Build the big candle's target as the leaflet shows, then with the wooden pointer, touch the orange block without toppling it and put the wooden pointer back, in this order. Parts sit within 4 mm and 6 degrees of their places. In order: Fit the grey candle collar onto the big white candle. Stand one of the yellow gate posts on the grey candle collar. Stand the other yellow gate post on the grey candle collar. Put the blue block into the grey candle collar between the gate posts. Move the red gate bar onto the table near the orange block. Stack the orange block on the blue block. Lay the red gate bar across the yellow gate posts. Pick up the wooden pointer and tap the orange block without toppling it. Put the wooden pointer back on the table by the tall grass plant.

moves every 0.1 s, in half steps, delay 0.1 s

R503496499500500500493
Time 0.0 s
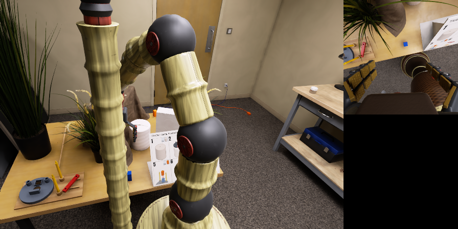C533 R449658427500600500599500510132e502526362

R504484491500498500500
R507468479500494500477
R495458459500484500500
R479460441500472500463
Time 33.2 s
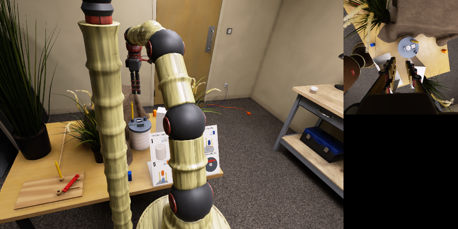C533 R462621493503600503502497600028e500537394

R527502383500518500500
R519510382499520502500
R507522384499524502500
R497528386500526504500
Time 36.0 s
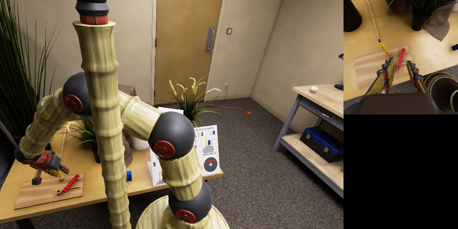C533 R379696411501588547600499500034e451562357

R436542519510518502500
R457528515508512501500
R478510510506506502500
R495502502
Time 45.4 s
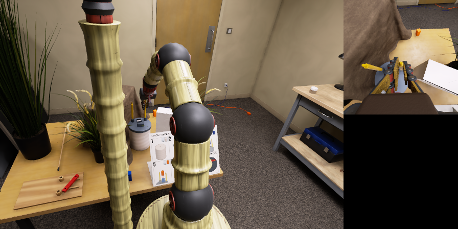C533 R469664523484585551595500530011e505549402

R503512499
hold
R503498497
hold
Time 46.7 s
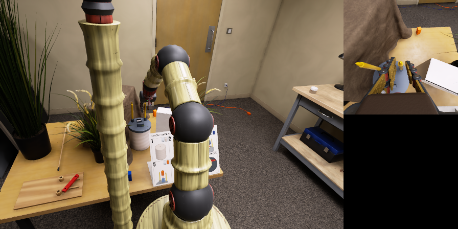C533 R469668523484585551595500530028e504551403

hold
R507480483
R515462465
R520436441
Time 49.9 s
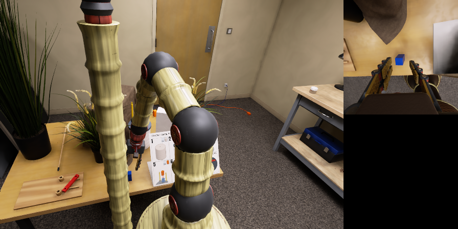C533 R459712438483598497597517519051e495554392

hold
R501498498
R501498498
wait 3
R497512497500496500500
R493528495500494500500
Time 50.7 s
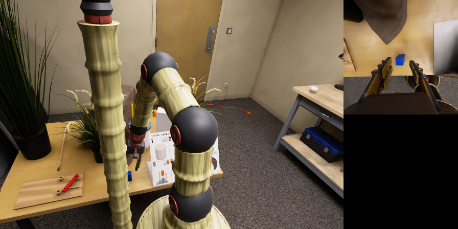C533 R459713438483598497597517519051e495554392

R492542492500494500500
R492542494
R495534496
R497520497
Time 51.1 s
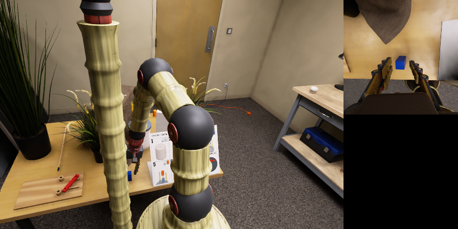C533 R457721437483599496596517523051e492560396

R501508498
hold
hold
R503496499500500500464
hold
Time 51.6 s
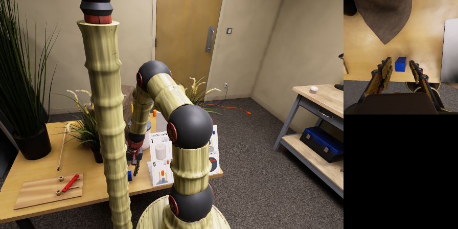C533 R457724437483598496596517523051e491562397

hold
hold
hold
hold
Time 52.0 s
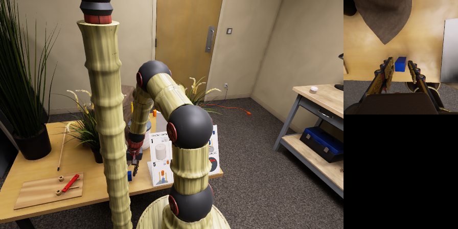C533 R457724437483599496596517523038e491562397

hold
hold
hold
hold
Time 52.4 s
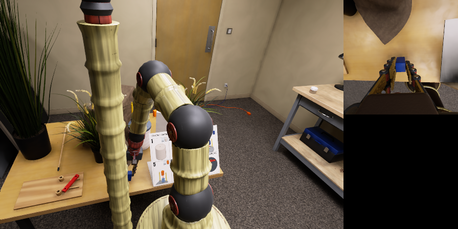C533 R457724437483599496596517523025e491562397

R501476498
R503452497500502500500
R512424496497510501500
R520406493496518500500
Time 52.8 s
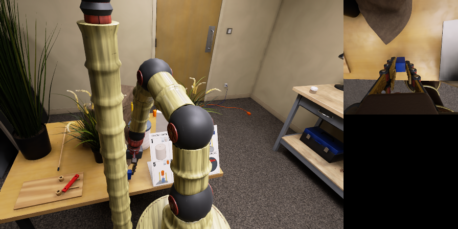C533 R457719437483599497596517522025e492559395

R525392497494524500500
R529390499492526499500
R530390506492530499500
R528390510492532499500
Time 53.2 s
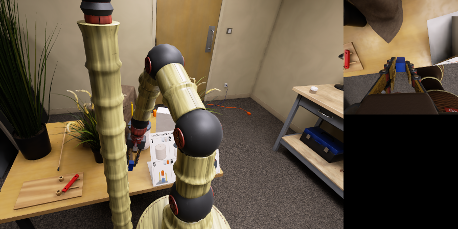C533 R461699436482598496598518506025e500545385

R526388515492534499500
R526388520494534500500
R523390527494534500500
R523392533494534498500
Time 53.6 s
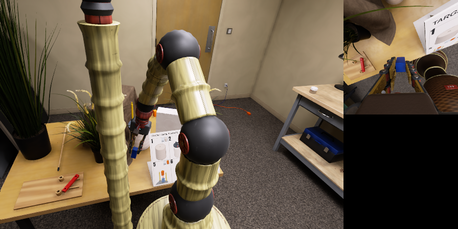C533 R466677439481598496597518483025e508534374

R519394543494534498500
R517396548496536498500
R512400555497534497500
R510406565497534497500
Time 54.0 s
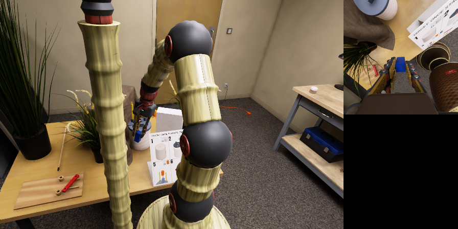C533 R470656448481598498590517459025e512528368

R506414574498534495500
R500422582500534496500
R495434591500532494500
R491446596500532494500
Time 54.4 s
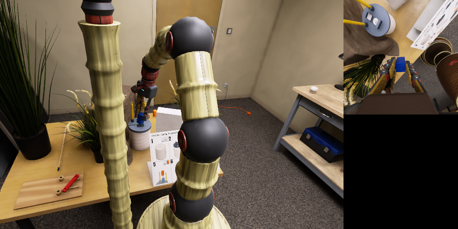C533 R471638463484599501578513438025e512527371

R488464601500530494500
R484480606501528492500
R480502606501526492500
R477518603501524492500
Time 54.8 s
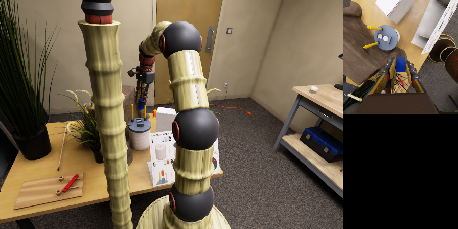C533 R469630484489599502563509423025e507532386

R476536598500522494500
R475548591500522494500
R475562585500520496500
R477572577500518496500
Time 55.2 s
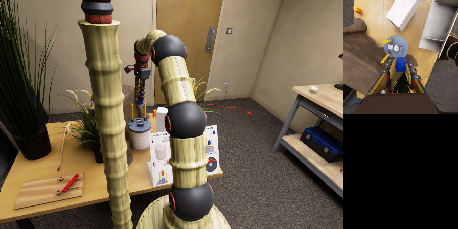C533 R464637505496600502550504413025e500546405

R480580570502518496500
R480586563502516496500
R481586555501516498500
R485584548500514500500
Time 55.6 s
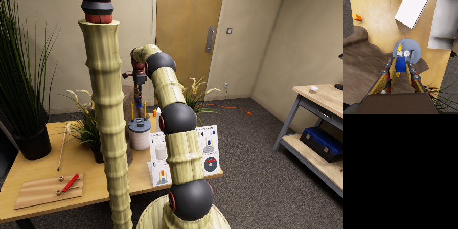C533 R460651519499600501539501408025e494564421

R490568535500510500500
R494548519500506500500
R498520506
R501504498
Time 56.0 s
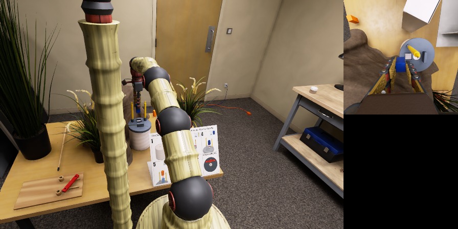C533 R457668529501600499531499405025e490579430

R503496497502500501500
R503498497
hold
hold
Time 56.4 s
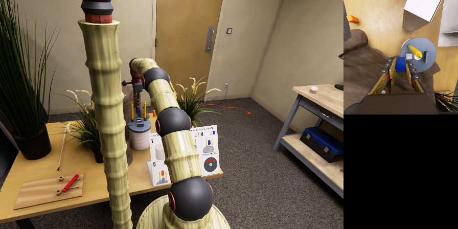C533 R457668529500600500530500405025e490580430

hold
R504494495
hold
R504494495
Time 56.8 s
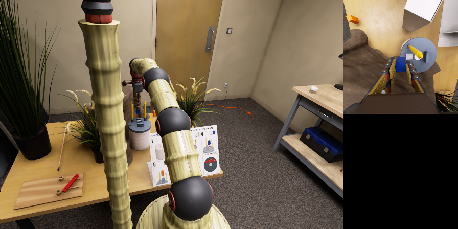C533 R457669529501600500530500405025e490580430

hold
hold
R507506483
R510516470
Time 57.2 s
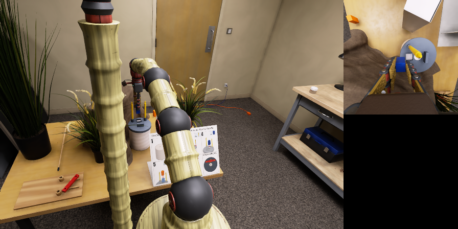C533 R457669529501600500530500405025e490579430

R512520460
R512520462
R509522473
R506524485
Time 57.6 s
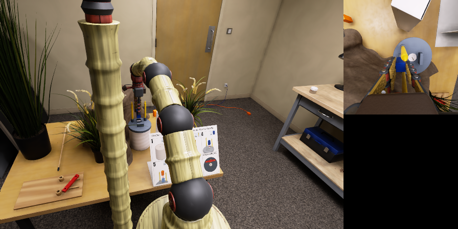C533 R459674522500600500530500405025e492573426

R504520495
R503514497
R503512497
R502514496
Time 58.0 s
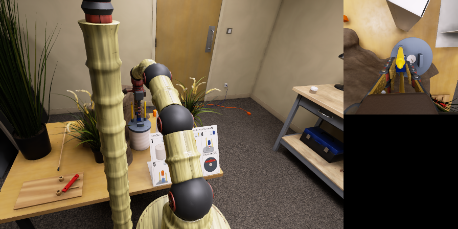C533 R459678521501600500530500405025e492574426

R502510496
hold
hold
hold
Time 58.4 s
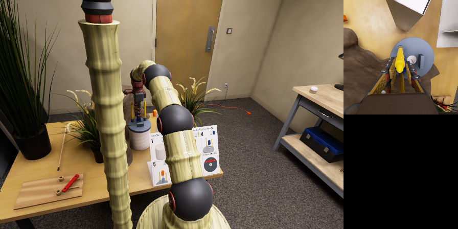C533 R459680521501600500530500405025e491575427

R503496497500502500519
hold
hold
hold
hold
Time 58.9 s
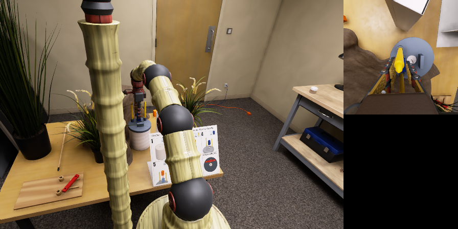C533 R459680521501600500529500404026e491575426

hold
hold
hold
hold
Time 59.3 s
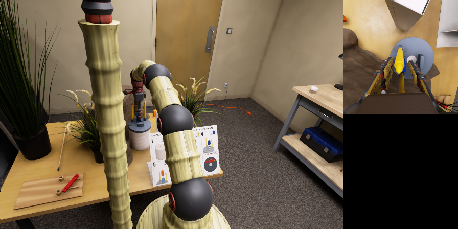C533 R459680521501600500529500404044e491575427

hold
R503474497
R503448499
R504416502
R506398500499498502500
R510386502501496503500
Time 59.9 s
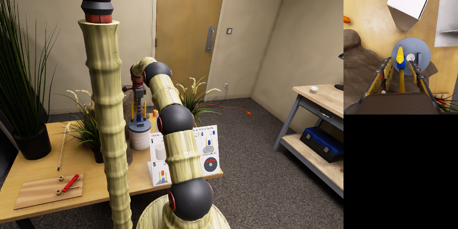C533 R459674521501600500529500404044e492571425

R518386499501494503500
R526394478501492503500
R535410452500488504500
R537436420500486504500
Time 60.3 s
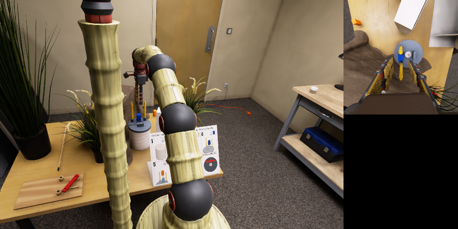C533 R462650520499600501533502406044e496561420

R537460401500486504497
R531482389499486502500
R525494387499486502497
R517506386499486502500
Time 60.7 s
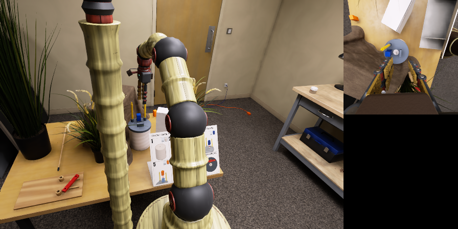C533 R469640502495600503542504410044e502544402

R515510387499486502500
R511512385498486499500
R509516385498486499500
R504520385498486499500
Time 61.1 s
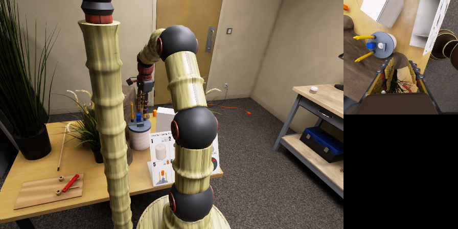C533 R471643478494600503551506414041e507533384

R499522387498486499500
R495526387498486499500
R492528388500486500500
R487530391501486498500
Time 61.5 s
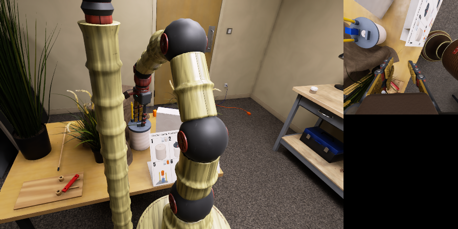C533 R470647458494600503559505419041e510528369

R480532392501484498500
R472536395499484497500
R467540397499484497500
R457544404502482496500
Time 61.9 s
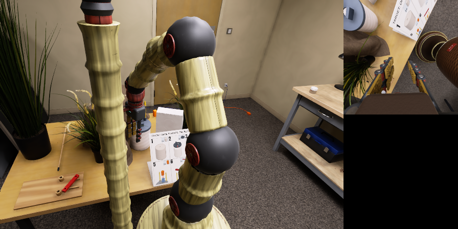C533 R466655433496600503568505427041e512526357

R451546410502482496500
R439548418502482496500
R430550428502482496500
R421554439502482496500
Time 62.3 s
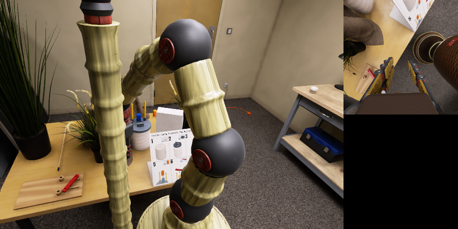C533 R457664417499600505576504435041e508527353

R414554451501484498500
R407554463501484498500
R404554475503484499500
R402554485503484499500
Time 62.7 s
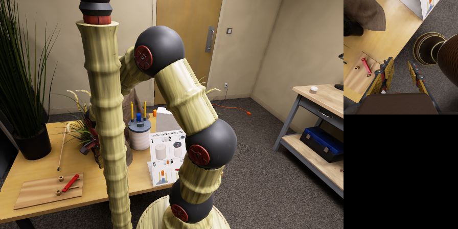C533 R437677405503600507584502446041e494532358

R401554493503486499500
R400554502503488499500
R401554509504488502500
R404554518504486502500
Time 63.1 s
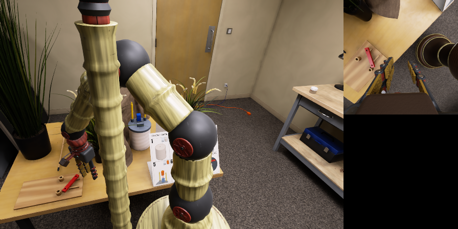C533 R417689403505599509589500455041e475542363

R405556525504486502500
R408558533502486501500
R412560539502488501500
R422560548504488502500
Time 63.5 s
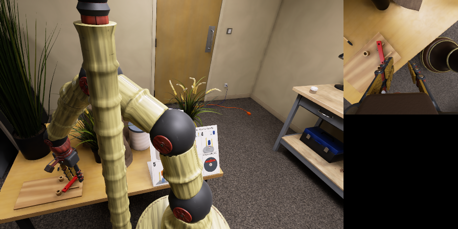C533 R397701408505599511593499464041e458555368

R435558551504488502500
R455544546503490503500
R472530536503492503500
R489514521
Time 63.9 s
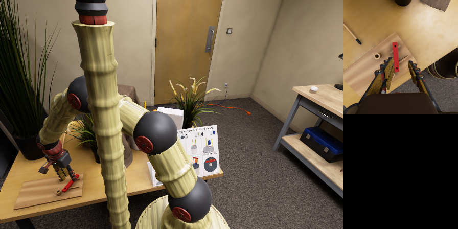C533 R383713418505599513596499472041e446570375

hold
hold
hold
hold
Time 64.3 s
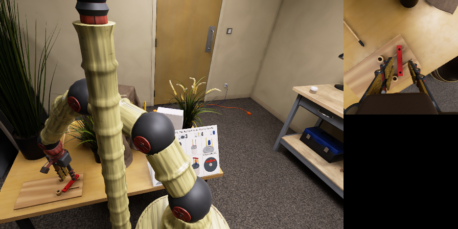C533 R382715421504599514596500473041e445572376

hold
hold
R502496501
hold
hold
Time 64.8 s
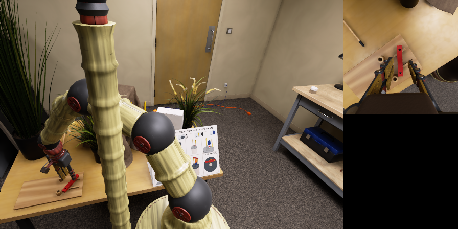C533 R382716421504599514596500473041e445572377

hold
R498514499
R498530499
R498542499
R498540499
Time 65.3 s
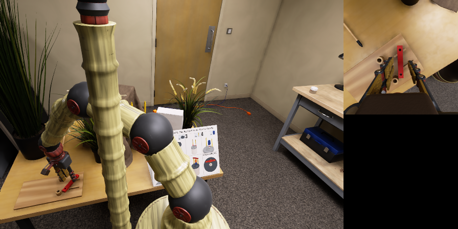C533 R381720421504599514596500473041e444575377

R501534498
R503522499
R503510499
hold
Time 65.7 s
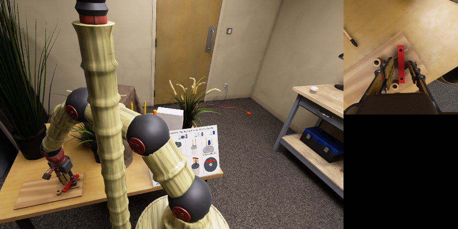C533 R381727422504599514596500473041e441580379

hold
R503498497500500500467
hold
hold
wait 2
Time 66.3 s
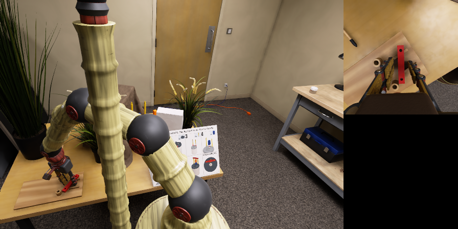C533 R381727422504599514596500474040e441581379

hold
hold
hold
hold
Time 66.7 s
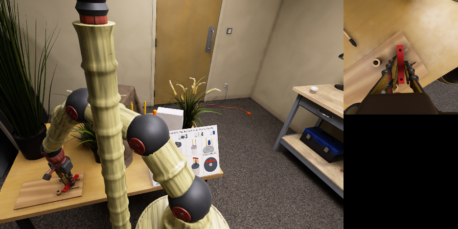C533 R381727421504599514596500473018e441581379

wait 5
R501494498
hold
hold
R503496497
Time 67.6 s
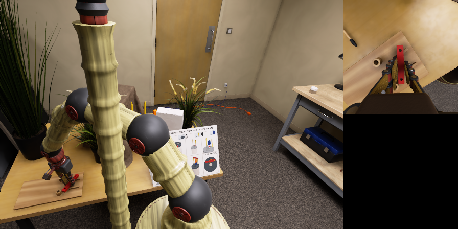C533 R381727421504599514596500473017e441580379

hold
R503492497
R506478496502500501500
R515460491506502500500
R537442479517504501500
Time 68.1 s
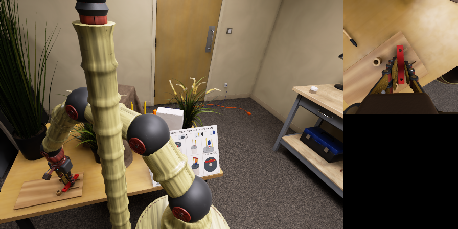C533 R381726421504599514596500473017e442579378

R561434467527506498500
R579430461528508496500
R584428464524508495500
R586428471517510496500
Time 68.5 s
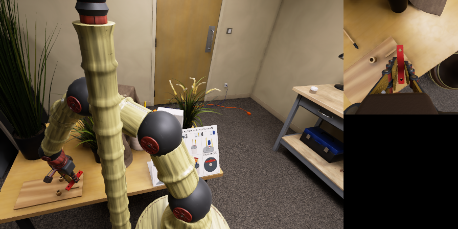C533 R392714415505596529595504470017e450566368

R586428475510510496500
R588426482503512497500
R588422487499512497500
R587420495494512500500
